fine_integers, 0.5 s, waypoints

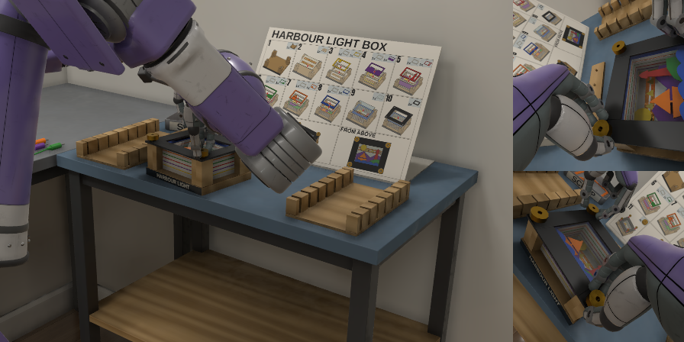R 448 9 90, -1 -1 -100, 93 38 -1, 22, tips 16 30 124, 24 66 125, 7 67 126, -10 41 61. L 584 141 91, 1 1 -100, -45 89 1, 21, tips 16 -29 124, 24 -65 125, 6 -66 125, -10 -40 60. Base. Camera -525 -816 503, 77 55 -34, 59 -81 2
44752,873,9034,-17504,-26081,151,2151,1630,3001,12412,2355,6586,12532,652,6719,12555,-969,4068,6050,58379,14073,9094,-7240,30454,156,2143,1626,-2885,12445,2352,-6474,12477,592,-6583,12497,-967,-4044,6031,0,0,0

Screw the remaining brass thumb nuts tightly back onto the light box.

44705,843,9026,-791,-31383,152,1539,1489,3256,12405,2354,6198,12516,658,6228,12463,-969,4068,6652,58338,13926,9142,-22341,22030,-33,1912,1486,-2865,12448,2350,-6277,12573,592,-6256,12590,-967,-4045,6632,5,6,1
